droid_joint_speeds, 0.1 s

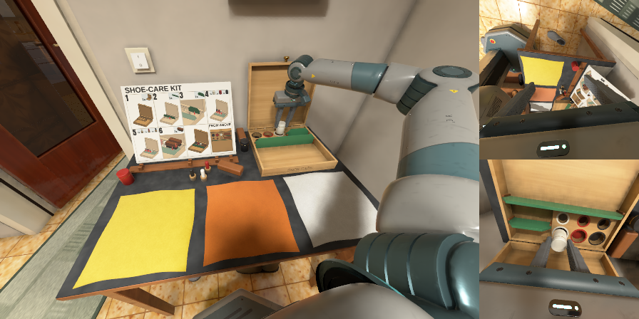R joints 117 63 -115 91 -89 78 -136, 660 -514 80, 25 -8 -97, 30 95 0, 39. L joints 116 60 -86 87 128 -99 -50, 566 336 282, 0 -50 -87, 100 1 0, 128. Torso joints 466. Head -26 41. Camera 130 -37 459, 67 -33 -66, -43 -90 0

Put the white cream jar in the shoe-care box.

[-0.02, 0.00, 0.00, 0.01, -0.01, -0.02, 0.01, 0.81, 0.00, 0.00, 0.00, 0.00, 0.00, 0.00, 0.00, 0.00, 0.000, 0.00, 0.00]
